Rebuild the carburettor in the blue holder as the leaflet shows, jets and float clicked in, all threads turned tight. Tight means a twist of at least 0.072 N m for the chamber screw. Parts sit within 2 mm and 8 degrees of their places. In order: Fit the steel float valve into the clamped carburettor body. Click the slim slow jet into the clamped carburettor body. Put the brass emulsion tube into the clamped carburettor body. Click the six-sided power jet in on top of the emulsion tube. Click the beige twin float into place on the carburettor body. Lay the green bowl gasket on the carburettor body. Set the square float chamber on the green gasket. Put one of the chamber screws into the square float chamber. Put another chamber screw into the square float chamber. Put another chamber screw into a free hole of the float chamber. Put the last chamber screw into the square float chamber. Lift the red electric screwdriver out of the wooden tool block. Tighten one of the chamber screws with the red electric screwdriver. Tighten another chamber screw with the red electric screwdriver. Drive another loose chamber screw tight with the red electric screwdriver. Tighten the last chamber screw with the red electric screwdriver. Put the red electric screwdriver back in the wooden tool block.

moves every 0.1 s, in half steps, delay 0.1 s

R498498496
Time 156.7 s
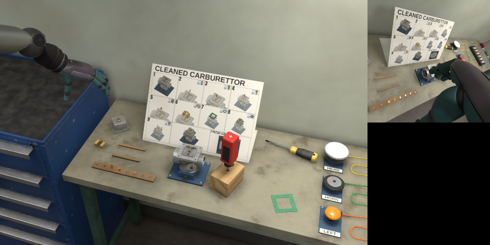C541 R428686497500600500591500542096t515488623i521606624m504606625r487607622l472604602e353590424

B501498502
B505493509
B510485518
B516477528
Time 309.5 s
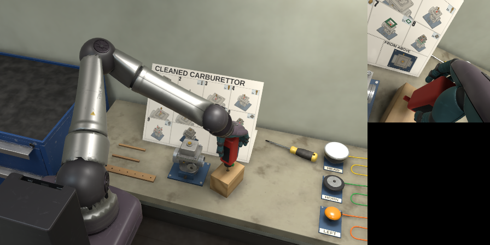C541 R537733486500600500561500579057t515511624i521583626m504583625r488583622l472586609e446644481

Rt500505500i500495500m500495500r500495500l500495500
hold
Rt500505500i500495500m500495500r500495500l500496500
Rt500504500i500495500m500495500r500495500l500496500
Rt500504500i500494500m500495500r500495500l500496500
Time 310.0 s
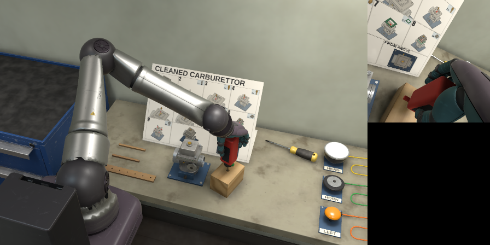C541 R537733486500600500561500579045t515516624i521577626m504576625r488577622l472580609e446644481

Rt500504500i500494500m500496500r500495500l500496500
Rt500504500i500494500m500496500r500494500l500496500
Rt500499500i500499500m500495500r500495500l500496500
Rt500501500i500498499m500501500r500499500l500493500
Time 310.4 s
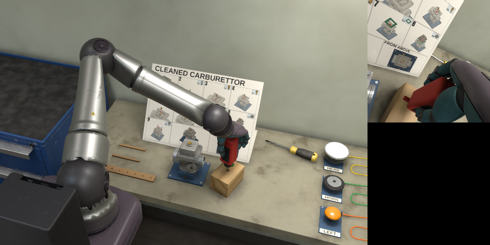C541 R537733486500600500561500579039t515517625i521572626m504572625r488571622l472574609e446644481

Rt501515497i500492498m500499499r500498499
Rt502529493i500486496m500496498r500497499
Rt503536489i500482495m500491498r500495499
Ri499481495
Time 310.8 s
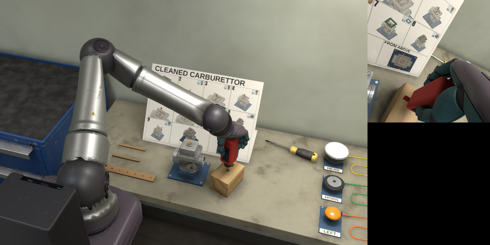C541 R537733486500600500561500579036t516520624i521571625m504572625r488571622l472569609e446644481

R501490498t502534489i499480494m500491497l500499500
R501482498e494496498
R501464498e489486495
R500448497
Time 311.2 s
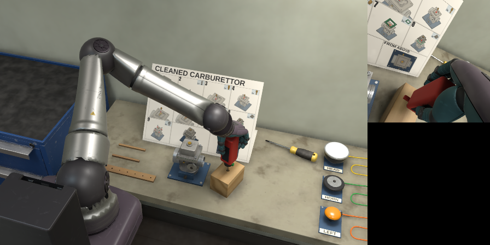C541 R538731486500600500561500579036t516520624i520571625m504571625r487571622l472568609e445644481

R498432499
R497418498
R490412493e470452476
R476410485
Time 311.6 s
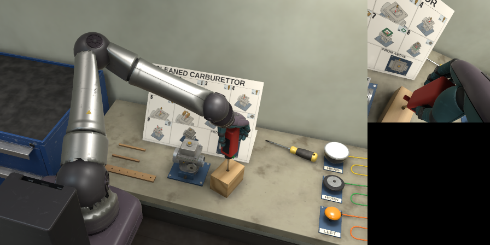C541 R537720486500600500561500579036t516520624i520571625m504571625r487571622l472568609e442637477

R444420475t500533489r500495499
R413432467
R386444474e379458449
R372450486e362472442
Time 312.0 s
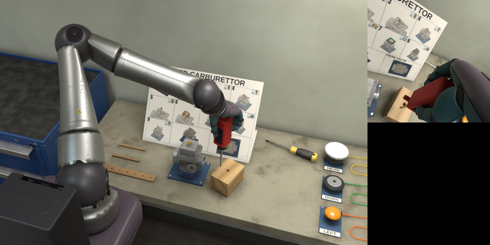C541 R526708483500600500561499579036t516520624i520571625m504571625r487571622l472568609e429629471

R370456509
R372460531
R382468553
R396476568
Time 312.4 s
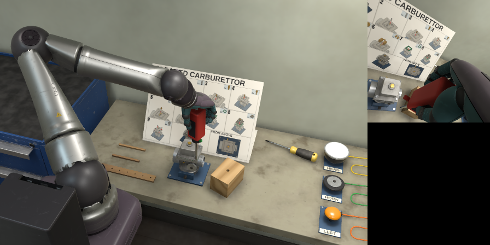C541 R505702486500600500561500579036t516520624i520571625m504571625r487571622l472568609e406627461

R424496564e422534468
R452514549
R476520527
hold
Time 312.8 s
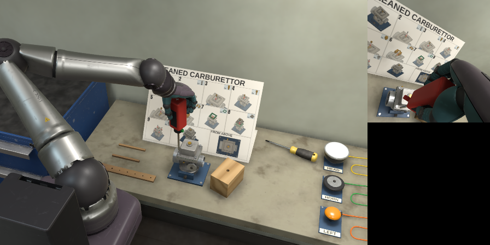C541 R495703495500600500561500579036t516520624i520571625m504571625r487571622l472568609e396632457

Rt500533489i500480495r501494498
hold
R502498497
hold
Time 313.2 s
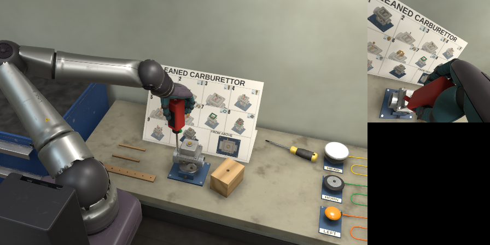C541 R494704496500600500561500579036t515520624i521571626m504571625r488571622l472568609e396632457

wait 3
R502496497
hold
hold
R506504499
R507510500
R507512500
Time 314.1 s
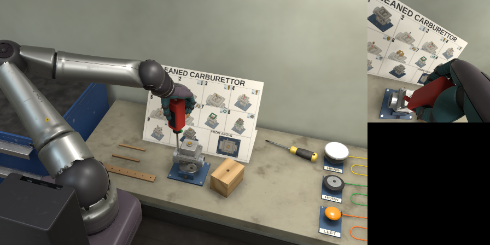C541 R495704496500600500561500579036t515520624i521571626m504571625r488571622l472568609e397633457

R504510498
R502506497t499534489r501495499
R501502496498500499500
hold
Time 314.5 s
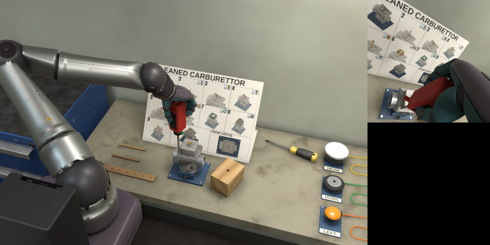C541 R495706496500600500561500579036t514520624i521571626m504571625r488571622l472568609e397633458

hold
hold
R501494498
R500492500
R500494500
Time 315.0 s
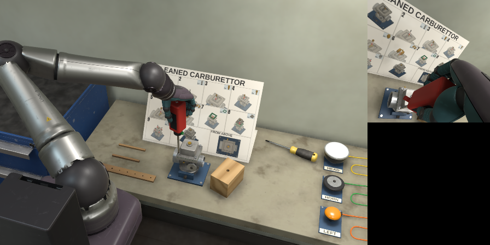C541 R495706496501600499561500579036t514520624i521571626m504572625r488572622l472568609e397633458

R501498498
hold
R502500497
hold
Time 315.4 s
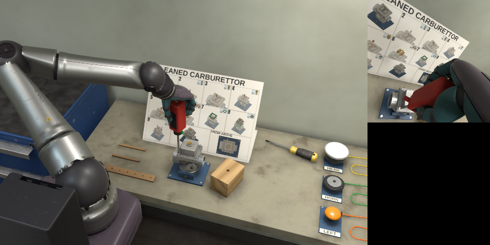C541 R495706497501600499561500579036t514520624i521571626m504572625r488572622l472568609e397633458

Rt502533489m501491497r500494498
hold
hold
R500494497
R500492497
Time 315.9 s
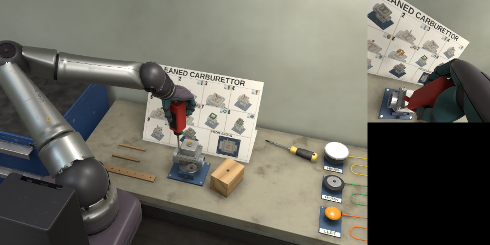C541 R495706496501600499561500579036t514520624i521571626m504572625r488571622l472568609e397633458

R500494497
R500500497
hold
hold
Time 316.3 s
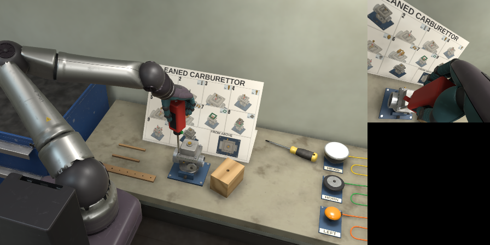C541 R495706497501600499561500579036t514520624i521571626m504572625r488571622l472568609e397633458

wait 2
R501502498
R501506498
hold
R502504497
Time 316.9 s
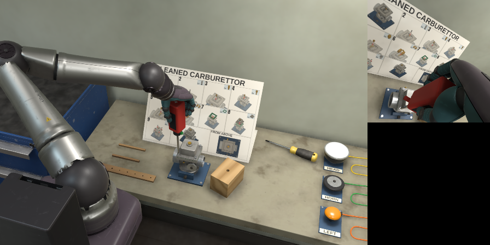C541 R495707497501600500561500579036t514520624i521571626m504572625r488571622l472568609e397634458

hold
R502506497t503534489r500495499
R502510497
R501514496
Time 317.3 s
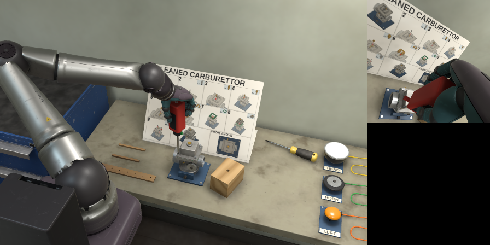C541 R495707497501600500561500579036t515520624i521571626m504571625r488571622l472568609e397634458

R501516496
R501518496
hold
R501518496
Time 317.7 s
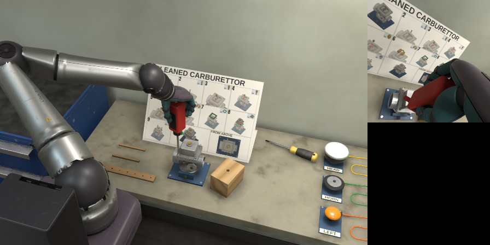C541 R495707497501600500561500579036t515520624i521571626m504571625r488571621l472568609e397634459

hold
R501518496
hold
R501518496
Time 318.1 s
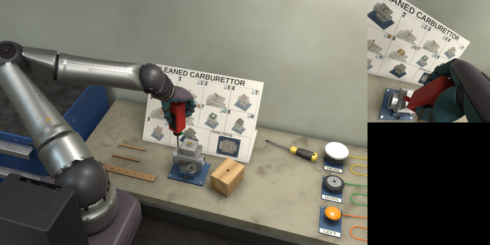C541 R495707497501600500561500579036t515520624i521571626m504571624r488571621l472568609e397634459

R501518496
hold
R501518496
hold
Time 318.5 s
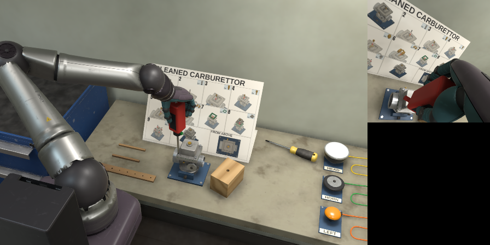C541 R495707497501600500561500579036t515520624i521571626m504571624r488571621l472568609e397634459

R501520496
hold
hold
hold
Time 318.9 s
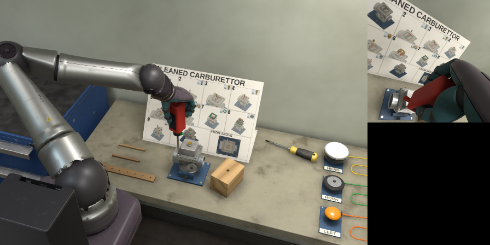C541 R495708497501600500561500579036t515520624i521571626m504571624r488571621l472568609e397634459

hold
hold
hold
hold
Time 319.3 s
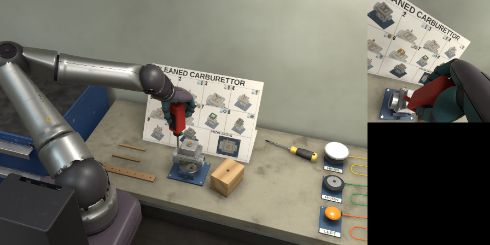C541 R495708497501600500561500579036t516520624i521571626m504571624r488571621l472568609e397634459

hold
hold
hold
hold
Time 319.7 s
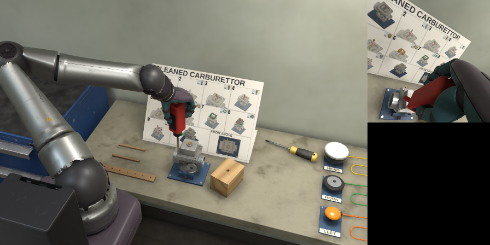C541 R495708497501600500561500579036t516520624i521571626m504571624r488571621l472568609e397634459

hold
hold
R502516494t508534489i499482495r500494499
R503516492t518535490i499486496r501492498
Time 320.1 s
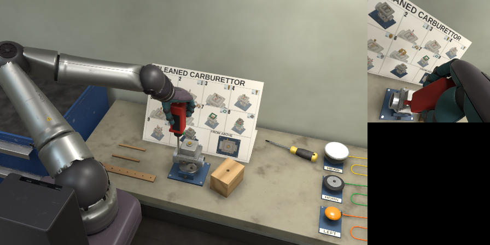C541 R495708497501600500560500580034t500520622i522566625m506573625r487577622l472568609e397634459

Rt524536490i498489497r500491498
Rt526536489
Rt516534491i498486496m498490498r500495499
hold
hold
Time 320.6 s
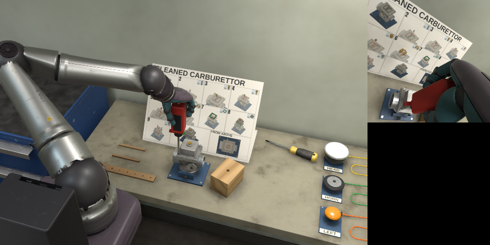C541 R495708497501600500559500580034t500520622i522566625m505573625r488578622l472568609e398634459

R500508493499486502500
R501500491499466502500e532480511
R500496490499448502500e549470514
R500494490499442502500
R499494492499438502500t511534490i499482494
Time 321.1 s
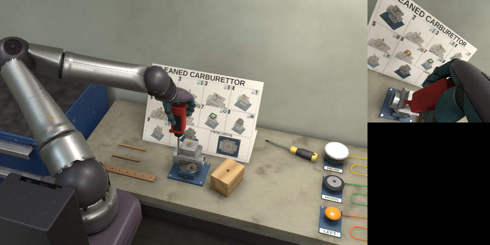C541 R495708496500600499544501590036t506520623i521568626m505573625r487576622l472568609e404630461

R499496492500440500500t506534489
R500496493500456500500
Rt502534489i499480493
hold
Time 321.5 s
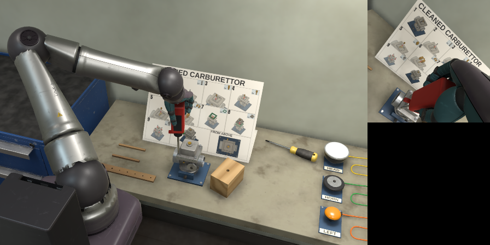C541 R494708495500600499515501599036t509520624i521570626m504573625r487575622l472568609e412626462

Rt500533489m501490497
hold
Rt498533489
R501496498500508500500
R503496500500522500500t497533488
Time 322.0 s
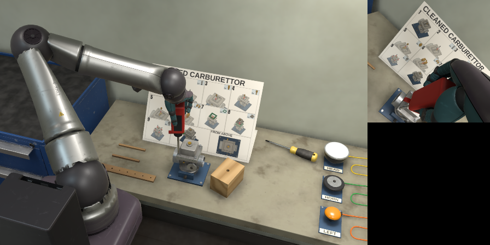C541 R494708495500600499514501599036t509520624i521570625m505572625r487575622l472568609e412626462

R502496501500528500500t496533489
R502496501500522500500
R501496498
hold
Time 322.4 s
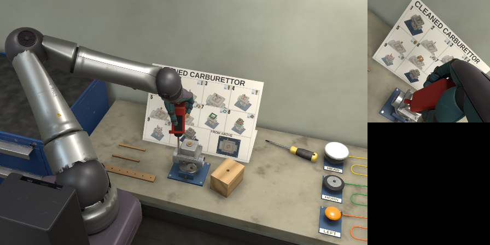C541 R494708496500600499526501597035t503520623i521568625m505573625r487577622l472568609e409627461

Rt500532490i500483495r501496499
hold
R502496497500502500500e495508504
R501496498500516500500
R503496500500528500500
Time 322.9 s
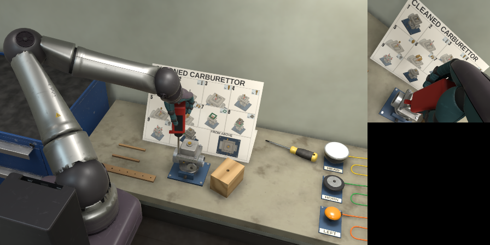C541 R494708496500600499528501596035t502520623i522568625m505573625r488577622l472568609e407628461

R501496498500528500500
hold
hold
hold
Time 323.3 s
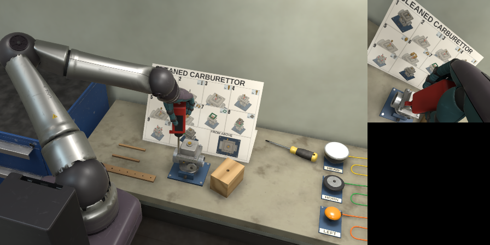C541 R494708496500600500541500591034t498521622i522566625m505573625r488579621l472568609e404630460

Rt507531491i499486495r500495500
hold
R502494497
R502490497
R502486497t508532492
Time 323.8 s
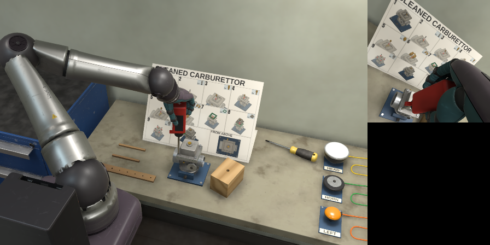C541 R495707496500600500541500591033t497521622i522566625m505573625r488579622l472568609e403629460

R500484497
R500478507500502500500t510531492
R499468519500504500500
R502462546500508500500
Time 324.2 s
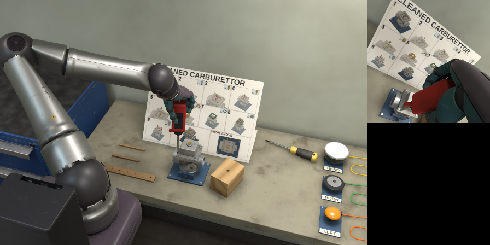C541 R494705497500600499542501591034t498520622i522566625m505573625r488579622l472568609e403629459

R508462577500514500500t510532492e493524513
R530466591500518500500
R563470583500522500500
R594480544502522501500
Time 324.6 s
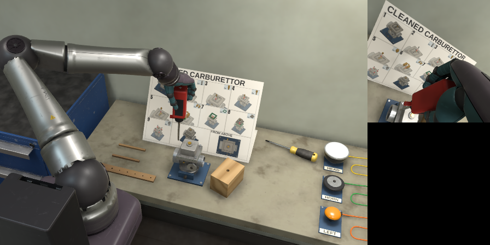C541 R498699510500600499549501587034t500520622i522566625m505573625r488578622l472568609e404632463

R611492494502524501500
R600512461502520501500
R572530456503516500500
R541536468501510498500
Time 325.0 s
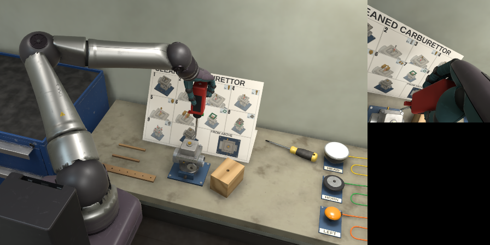C541 R514700508498600500559501581034t500520622i522566625m505573625r488578622l472568609e415633469

R517526483
Rt509533491
hold
hold
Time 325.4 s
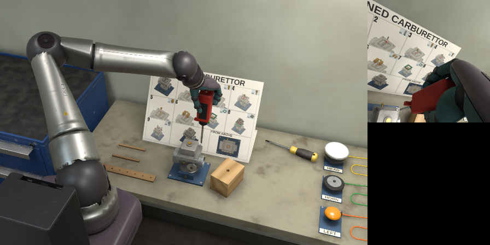C541 R516704506499600500561500579034t500520622i522566625m505573625r488578622l472568609e417634471

hold
R498504499e499510504
R497512500e498514506
R497514500
R498512499
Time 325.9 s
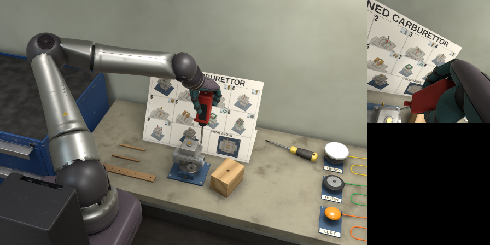C541 R515706507499600500561501579034t500520622i522566625m505573625r488578622l472568609e416636471

R500506497t510533491r499495499
hold
hold
hold
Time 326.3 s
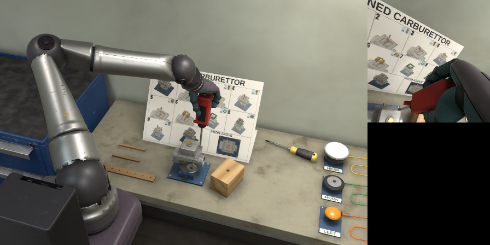C541 R515707507499600500561500579035t501520623i522566625m505573625r487578622l472568609e416636471

hold
R501502498
R501506498
R501508498
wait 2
R501510496
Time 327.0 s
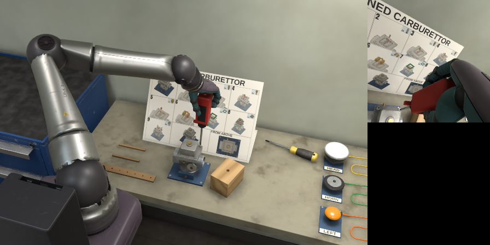C541 R515707507499600500561500579034t501520623i522566625m505573625r487578622l472568609e416636472

R501514496i498485495m500489496
R501518496
R501520496
R501520496
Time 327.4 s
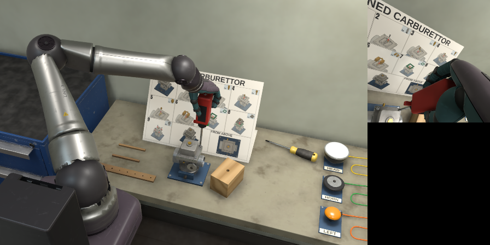C541 R515707507500600500561500579034t499520622i521566625m506573625r487578622l472568609e416637472

R500522497t518534491m498490498r501495499
hold
hold
R500522497
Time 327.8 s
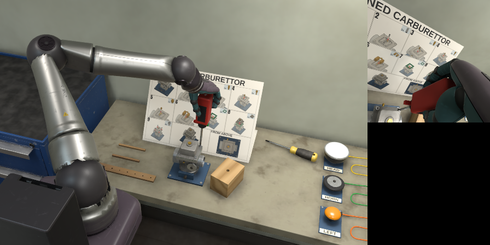C541 R515708507500600500561500579035t506520623i521569625m504573625r487577621l472568609e417637472

hold
R500522497
hold
R498522496
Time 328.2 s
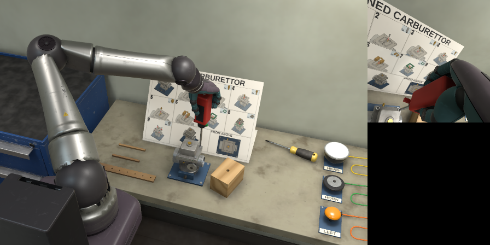C541 R515708507500600500561500579036t509521623i521570625m504573625r487576621l472568609e417637472

hold
R500522497
R500522497
hold
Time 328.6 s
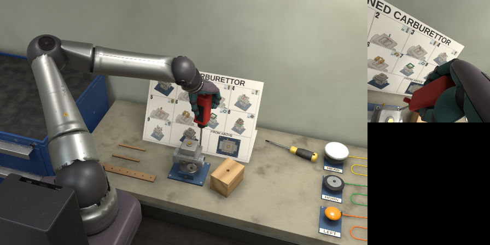C541 R515708507500600500561500579036t510521623i521570625m504573625r487576621l472568609e417637472

R500522497
hold
hold
R498522496
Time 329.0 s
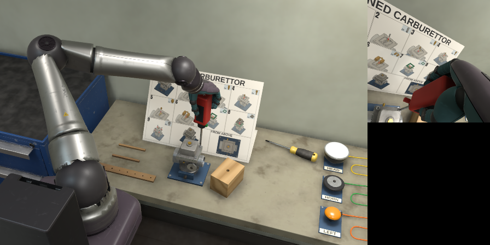C541 R515708507500600500561500579036t510521623i521571625m504573625r487576621l472568609e417637472

hold
hold
hold
hold
